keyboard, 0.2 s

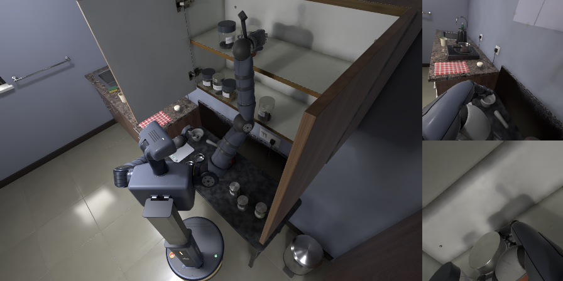R 137 388 938, -24 28 93, 97 -1 25, 76, tips 15 2 124, 21 96 127, 4 90 125, -12 91 122, -27 90 109. L -199 1052 991, 62 66 43, 56 1 -83, 96, tips 15 13 123, 21 -101 126, 4 -106 125, -13 -107 121, -28 -103 103. Camera 1513, -6 75 65, 100 8 0

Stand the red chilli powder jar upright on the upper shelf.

R> d1 r2 s4 z7 thumb 0 -8 -1 index 0 3 -1 middle 0 8 0 ring 0 7 0 little 0 7 -2
